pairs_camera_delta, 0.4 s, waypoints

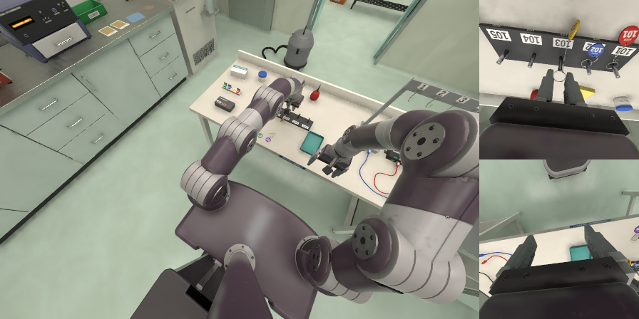R 344 35 667, 0 44 90, -85 -48 23, 94. L 296 -301 911, 24 11 96, -81 -53 26, 24. Camera 763, 0 -44 -90

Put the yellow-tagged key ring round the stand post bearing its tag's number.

R: position x=+0 y=+0 z=+0 | L: position x=+1 y=+5 z=+10 grip=-3
